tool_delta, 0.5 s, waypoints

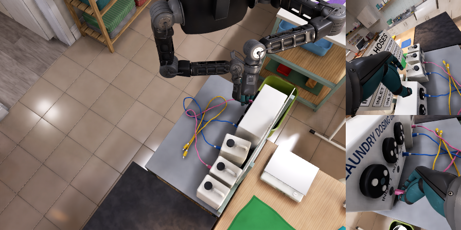R 343 1586 750, 67 73 -14, -54 35 -77, 3, tips 15 33 124, 16 58 125, 7 45 62, -10 43 56. L 245 1231 605, 0 100 -2, 9 2 100, 41, tips 15 -8 124, 15 -85 125, 7 -43 74, -10 -40 66. Base. Camera 1638, -5 92 39, 100 5 0

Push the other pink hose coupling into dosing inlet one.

R506500504500500500497t505522492i503479490m500500500r500500500 L500500500500500500499t500500500i500500500m500500499r500500499 B500500500
